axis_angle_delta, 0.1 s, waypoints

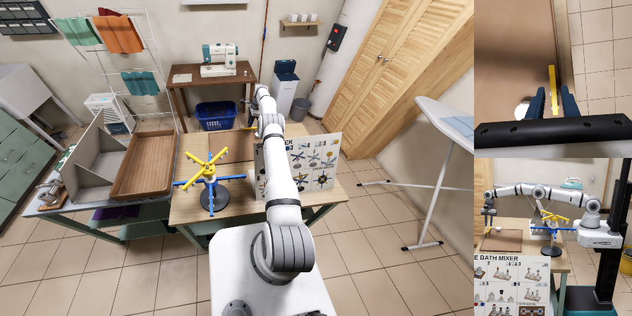R 819 -79 82, 2 21 -98, 100 -6 0, 26. Base. Head -9 51. Camera -1 138 756, 62 -10 -78, -16 -99 0

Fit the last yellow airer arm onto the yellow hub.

position: 0.1 2.1 -2.8; rotation: 0.04 0.10 0.99 0.5
base: 0.0 0.0 0.0
head: 0.1 0.0
